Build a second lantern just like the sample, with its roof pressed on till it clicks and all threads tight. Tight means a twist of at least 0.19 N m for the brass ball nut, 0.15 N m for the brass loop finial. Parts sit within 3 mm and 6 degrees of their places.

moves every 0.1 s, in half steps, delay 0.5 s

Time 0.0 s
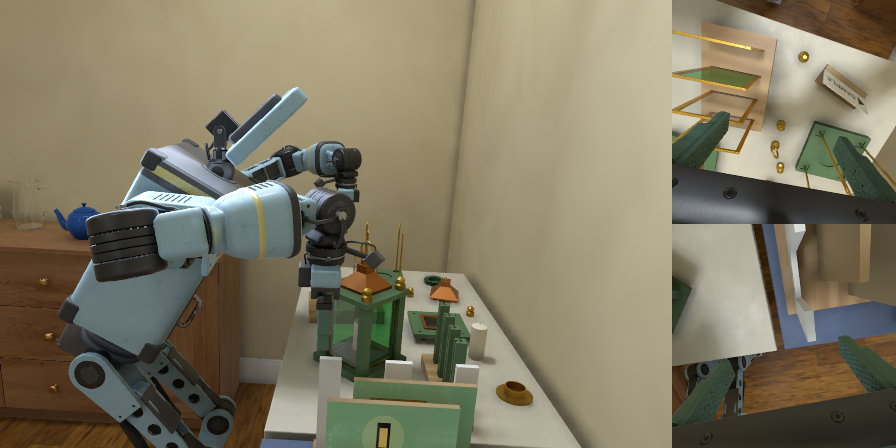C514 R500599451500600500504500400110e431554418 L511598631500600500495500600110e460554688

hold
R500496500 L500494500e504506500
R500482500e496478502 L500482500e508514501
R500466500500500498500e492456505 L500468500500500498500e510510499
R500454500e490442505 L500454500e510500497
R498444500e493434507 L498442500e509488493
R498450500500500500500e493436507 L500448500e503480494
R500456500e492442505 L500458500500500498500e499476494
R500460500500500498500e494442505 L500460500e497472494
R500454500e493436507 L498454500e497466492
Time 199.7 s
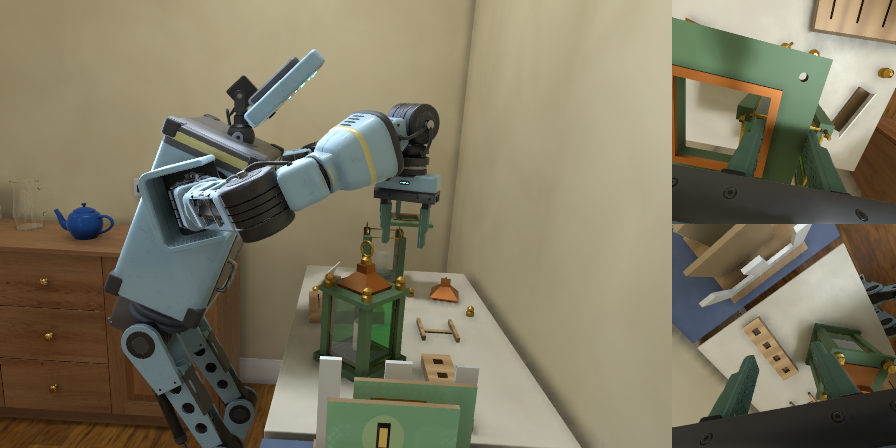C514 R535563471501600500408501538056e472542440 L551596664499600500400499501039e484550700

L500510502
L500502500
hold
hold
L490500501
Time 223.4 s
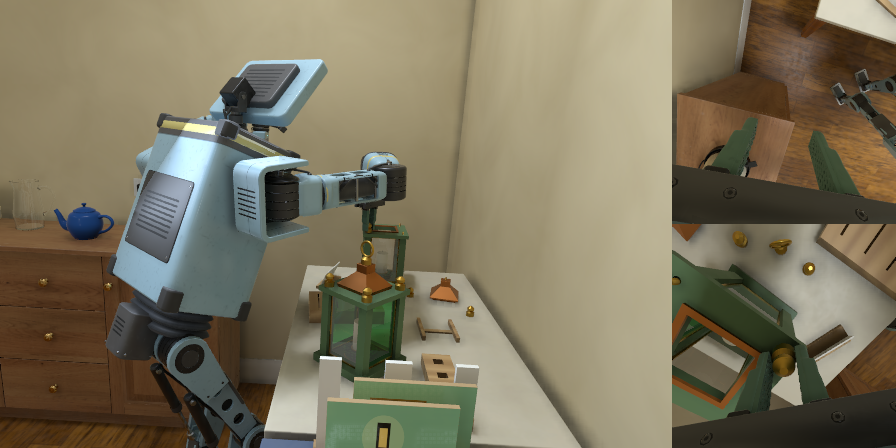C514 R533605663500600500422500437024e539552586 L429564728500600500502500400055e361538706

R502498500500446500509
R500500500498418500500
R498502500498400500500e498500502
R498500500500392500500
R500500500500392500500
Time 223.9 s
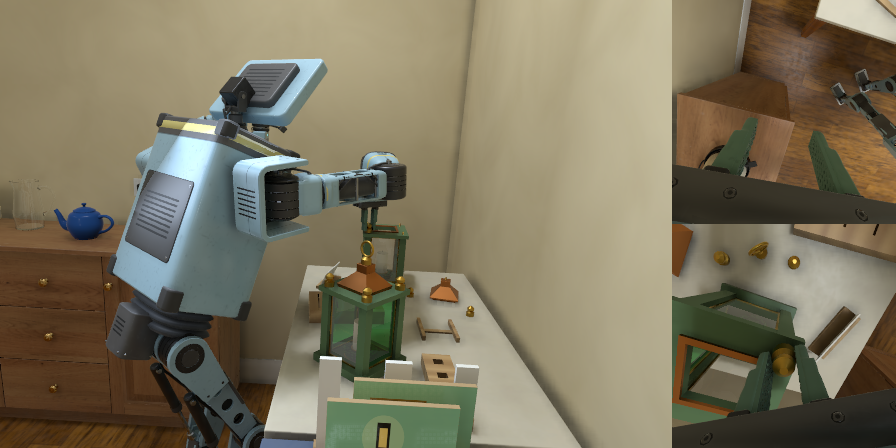C514 R533605663500600500415500448024e539552586 L429564728499600500502500400055e361538705

R500502498498390500500
R500500500498392500500e498498502
R500500500498392502500
R500500500500390502500
R500500500500390500500e500500502
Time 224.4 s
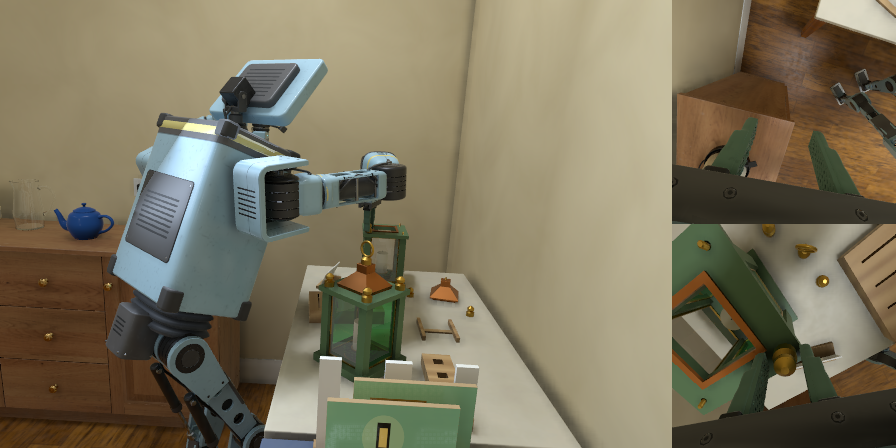C514 R533605663501600500482500402033e539553586 L429564728499600500502500400055e361538706

R500500500500390500500
R500500500498390500500
R500500500498392500500e498500504
R500500500500392500500
R500500500500392500500
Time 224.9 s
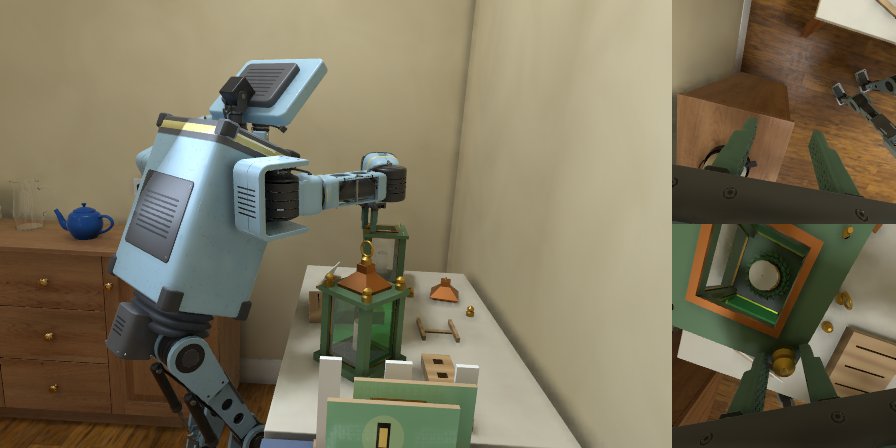C514 R533605663500600500574500433033e539553586 L429564728499600500502500400055e361538705

R500500500498390500500e498498502
R500500500498390500500
R500500500500392500500
R500500500500392502500
R500500500498400500500e500498500
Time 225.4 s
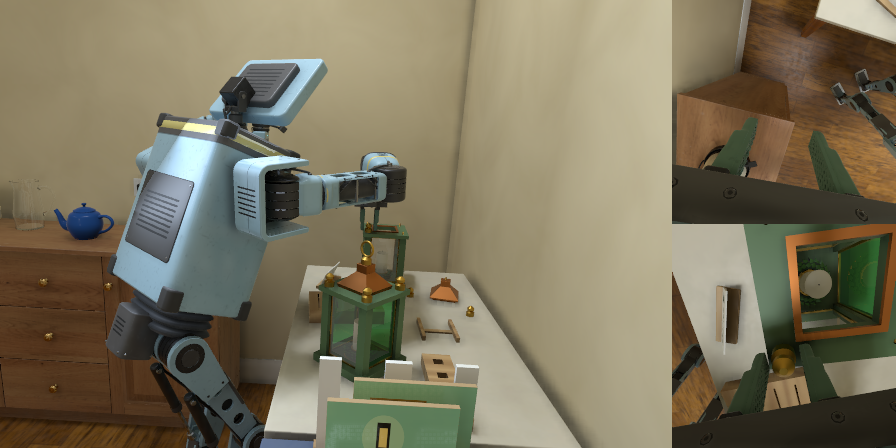C514 R533605663501600500596499527033e539554586 L429564728499600500502500400055e361538705

R500500500498420500487
R500500500500476500500
R500498500502532500500
R500500500502576500500e500496500
R500500500500600500500
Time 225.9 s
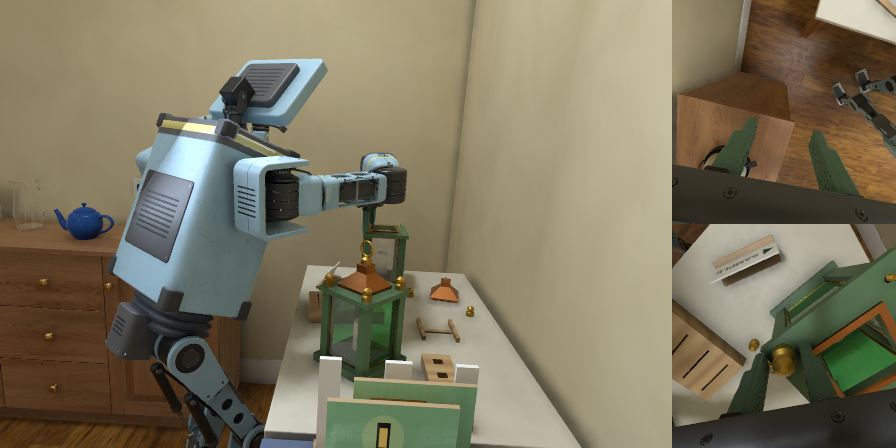C514 R533605663500600500528500596033e539554586 L429564728499600500502500400055e361538706

R500500500500608500500
R500500500500610500500e500496500
R500500500502608498500
R500500500502608498500
R500500500500610500500
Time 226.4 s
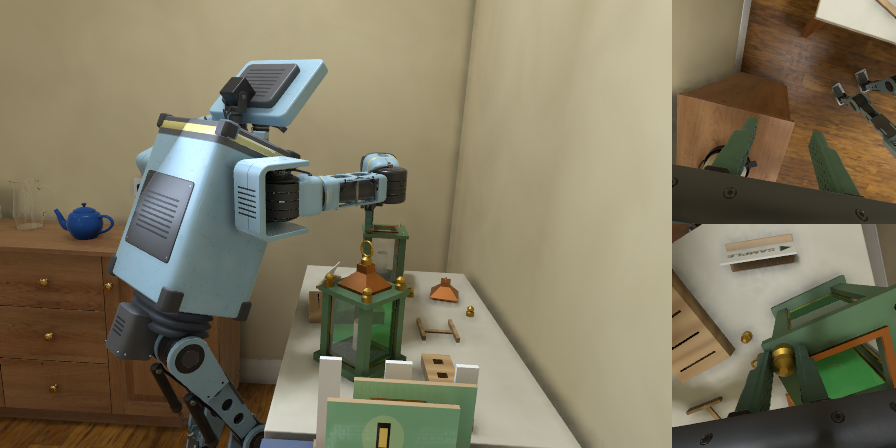C514 R533605663501600500541500591024e539553586 L429564728500600500502500400055e361537705

R500500500500610500500e498496502
R500500502502610500500
R500500502502610498500
R502498502500610498500e498496502
R502498500500610500500
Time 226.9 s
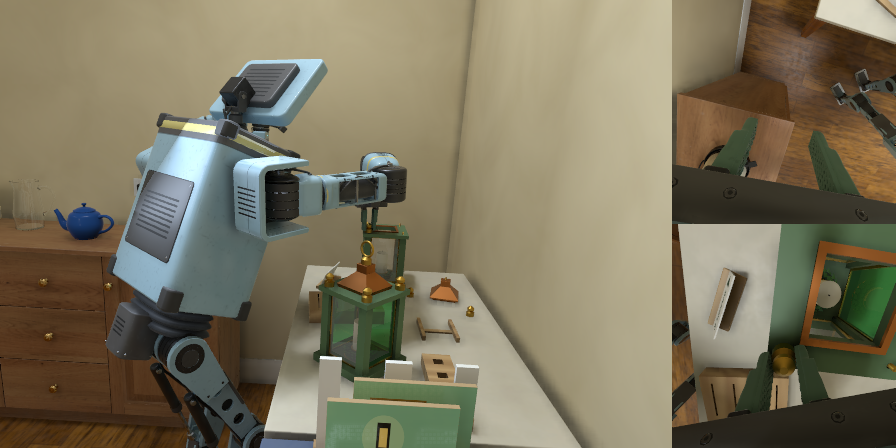C514 R533605662501600500599499513024e539554586 L429564728499600500502500400055e361538706

R502498500502610500500e502494498
R502498500502608498500
R502498500502608498500
R502498500502610498500e500496502
R502498500502610500500
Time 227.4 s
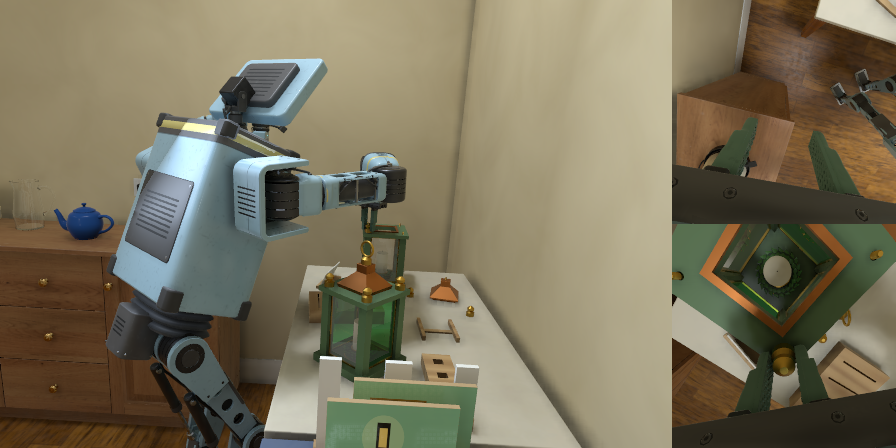C514 R533605663500600499563499422024e539553586 L429564728499600500502500400055e361538705

R502498500502608500500
R502498500500600498500e498492502
R502498500500580498510
R502498500500526500509
R502498500500468500500
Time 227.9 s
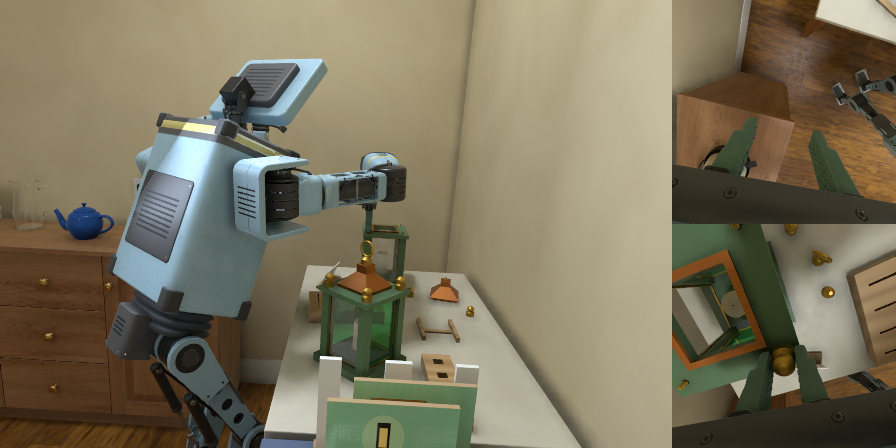C514 R533605663500600500467500406024e539552586 L429564728499600500502500400055e361537705

R498502500500424500500
R498502500500400500500e500500500
R500500500500392500500
R500500500498390500500
R500502498498390500500
